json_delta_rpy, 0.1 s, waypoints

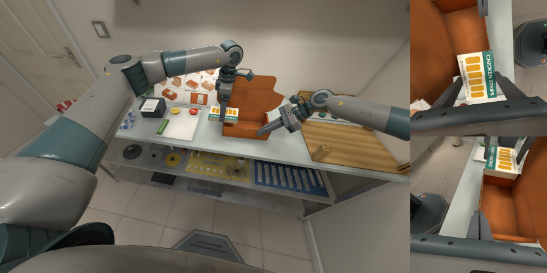R 632 -167 903, -2 67 -75, 100 3 0, 2. L 676 20 967, 3 0 -100, -100 3 -3, 92. Base. Head 10 48. Camera 134 13 1388, 66 12 -75, 18 -98 0

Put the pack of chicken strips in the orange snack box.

{"right": {"position": {"x": -0.2, "y": 0.2, "z": -1.9}, "rotation": {"roll": -0.1, "pitch": 0.1, "yaw": -0.1}, "grip": 0.00}, "left": {"position": {"x": 10.5, "y": -59.1, "z": 0.0}, "rotation": {"roll": 0.1, "pitch": 0.1, "yaw": 3.5}, "grip": 0.65}, "base": {"forward": -0.2, "left": 0.0, "turn_left": 0.0}, "head": {"pan": 0.1, "tilt": 0.0}}
